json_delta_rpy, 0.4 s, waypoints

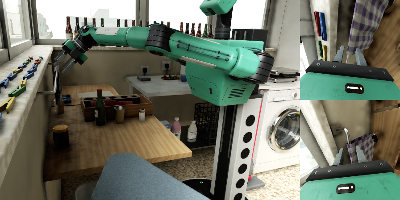R 774 -417 281, 71 -4 -71, -71 4 -71, 38. L 784 -209 279, 70 -4 -71, -71 3 -70, 36. Camera 828 925 450, -38 -88 -28, -92 39 3

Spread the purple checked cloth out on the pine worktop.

{"right": {"position": {"x": 20.2, "y": -1.7, "z": -20.6}, "rotation": {"roll": 0.1, "pitch": 0.0, "yaw": 0.0}}, "left": {"position": {"x": 20.6, "y": -1.2, "z": -20.0}, "rotation": {"roll": 0.0, "pitch": -0.1, "yaw": 0.1}}}
